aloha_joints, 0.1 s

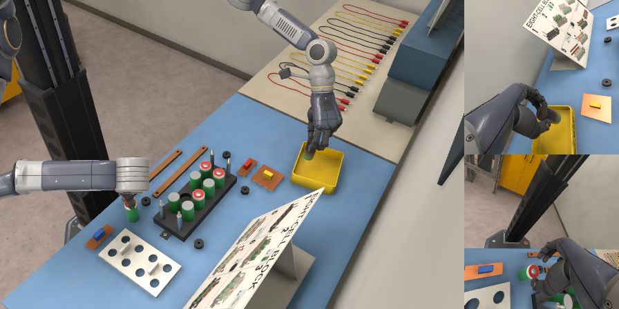R joints 54 54 -97 91 90 -93 -103, 324 -154 95, 0 0 -100, -81 59 0, 42, tips 15 18 124, 24 75 125, 6 76 126, -10 40 67, -22 39 59. L joints 43 75 -93 52 107 -50 -47, 636 253 153, 0 -1 -100, -70 72 0, 24, tips 15 -28 124, 24 -66 125, 6 -67 126, -10 -43 56, -22 -41 51. Torso joints 722. Base. Camera 830 -519 889, -34 59 -73, 83 55 5
[0.746, 1.313, -1.624, 0.916, 1.865, -0.876, -0.818, 0.25, 0.015, -0.028, 0.124, 0.024, -0.066, 0.125, 0.006, -0.067, 0.126, -0.010, -0.043, 0.056, -0.022, -0.041, 0.051, 0.940, 0.943, -1.698, 1.593, 1.565, -1.629, -1.800, 0.44, 0.015, 0.018, 0.124, 0.024, 0.075, 0.125, 0.006, 0.076, 0.126, -0.010, 0.040, 0.067, -0.022, 0.039, 0.059, 0.722, 0.000, 0.000, 0.000]

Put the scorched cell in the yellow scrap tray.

[0.709, 1.313, -1.663, 0.790, 1.840, -0.768, -0.665, 0.09, 0.018, -0.049, 0.117, 0.022, -0.055, 0.122, 0.006, -0.057, 0.122, -0.010, -0.044, 0.055, -0.021, -0.041, 0.051, 0.941, 0.944, -1.698, 1.594, 1.565, -1.630, -1.800, 0.44, 0.015, 0.018, 0.124, 0.024, 0.075, 0.125, 0.006, 0.075, 0.125, -0.010, 0.040, 0.067, -0.021, 0.039, 0.059, 0.722, 0.000, 0.000, 0.000]
